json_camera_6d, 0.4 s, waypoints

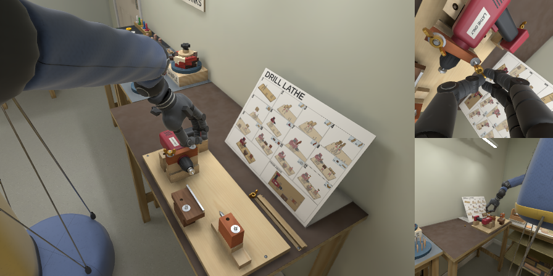R -27 -4 922, 45 53 72, 33 -85 41, 0, tips 0 -8 176, 15 9 179, -15 6 177. Base. Camera 749, 0 -78 -63
{"arm": {"position": [-0.027, -0.004, 0.922], "rotation": [-0.828, -0.057, 0.558, 0.335, -0.849, 0.410], "gripper": 0.000, "thumb": [0.000, -0.008, 0.176], "index": [0.015, 0.009, 0.179], "middle": [-0.015, 0.006, 0.177]}, "base": [0.000, 0.000, 0.000]}

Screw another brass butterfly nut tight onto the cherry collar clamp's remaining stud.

{"arm": {"position": [-0.030, 0.002, 0.929], "rotation": [-0.856, -0.089, 0.510, 0.337, -0.844, 0.418], "gripper": 0.000, "thumb": [0.000, -0.006, 0.175], "index": [0.015, 0.006, 0.177], "middle": [-0.015, 0.005, 0.177]}, "base": [0.000, 0.000, 0.000]}
